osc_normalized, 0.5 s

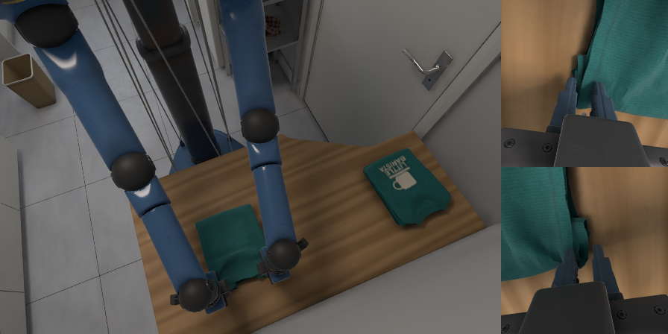R 669 -89 41, -3 15 -99, 100 1 -3, 22. L 663 63 42, -3 -15 -99, -100 -1 3, 21. Base. Camera 763 8 987, -42 12 -90, 36 93 -4

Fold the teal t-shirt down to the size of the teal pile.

[0.128, -0.006, 0.111, 0.006, -0.224, 0.003, 0.31, 0.145, 0.003, 0.108, 0.004, -0.210, -0.002, 0.31, 0.000, 0.000, 0.000]
